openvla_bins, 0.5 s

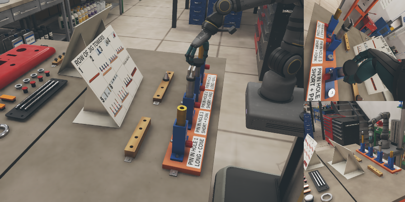R 180 -159 1053, 1 84 54, -87 27 -41, 49, tips 13 8 105, 18 70 106, 4 70 105. Base. Camera 1521, 0 -84 -54

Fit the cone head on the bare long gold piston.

117 108 136 129 157 148 205 128 121 128 128 134 128 128 134 128 128 128 128
